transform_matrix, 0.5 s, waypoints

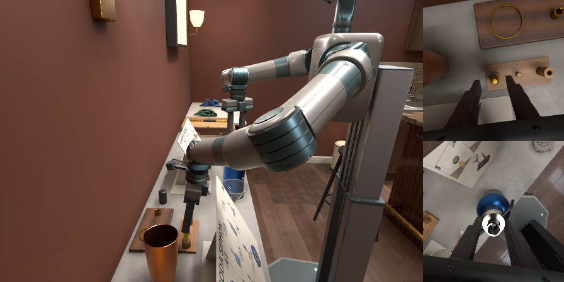R 413 -6 292, 0 0 -100, -78 -62 0, 43. L 527 383 105, 17 3 -98, 18 -98 0, 48. Base. Camera 320 1069 652, 17 -93 -34, -98 -19 2
right matrix: 0.621 -0.784 -0.002 0.413 -0.784 -0.621 0.000 -0.006 -0.001 0.001 -1.000 0.292; gripper: 0.043
left matrix: 0.968 0.180 0.174 0.527 0.177 -0.984 0.032 0.383 0.177 -0.001 -0.984 0.105; gripper: 0.048
base: 0.000 0.000 0.000

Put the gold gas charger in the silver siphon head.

right matrix: 0.781 -0.618 0.089 0.453 -0.622 -0.782 0.036 -0.071 0.047 -0.083 -0.995 0.311
left matrix: 0.968 0.180 0.173 0.527 0.177 -0.984 0.033 0.383 0.176 -0.001 -0.984 0.105
